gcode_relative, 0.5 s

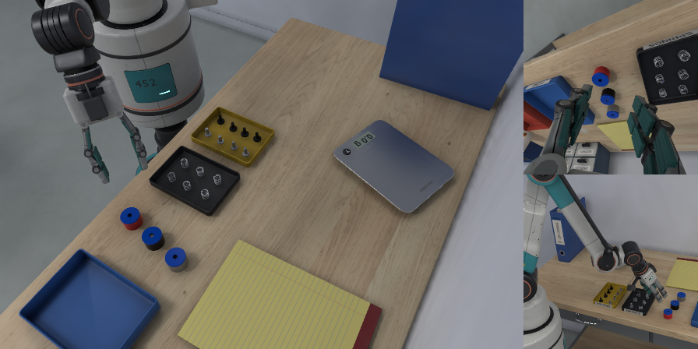R 552 -46 134, 44 8 -89, -19 98 -1, 62. Camera 1091 130 736, -59 10 -80, 23 97 -4

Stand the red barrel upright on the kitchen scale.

G91 G1 X20.2 Y-19.2 Z-34.3 A0.1 B3.0 C2.4 S61.9
